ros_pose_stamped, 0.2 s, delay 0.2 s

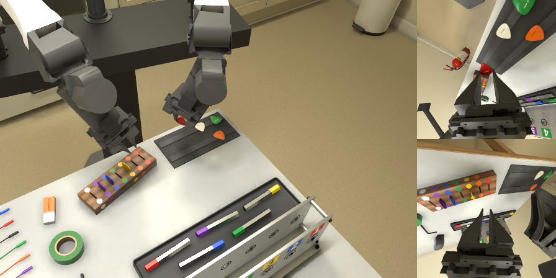R 523 -54 91, 34 45 -83, -28 89 36, 14. L 473 85 76, -1 -41 -91, 71 64 -30, 26. Camera 1039 -135 709, -58 30 -76, 39 92 6
right_pose: {position: {x: 0.5228, y: -0.0542, z: 0.0914}, orientation: {x: -0.104, y: 0.951, z: 0.212, w: 0.200}}
right_gripper: {position: 0.0137}
left_pose: {position: {x: 0.4733, y: 0.0845, z: 0.0762}, orientation: {x: 0.375, y: 0.903, z: -0.197, w: 0.077}}
left_gripper: {position: 0.0258}

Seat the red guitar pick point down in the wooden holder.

right_pose: {position: {x: 0.4989, y: 0.0113, z: 0.1269}, orientation: {x: 0.020, y: 0.927, z: 0.360, w: 0.108}}
right_gripper: {position: 0.0136}
left_pose: {position: {x: 0.4877, y: 0.0748, z: 0.1001}, orientation: {x: 0.559, y: 0.759, z: -0.270, w: 0.195}}
left_gripper: {position: 0.0253}
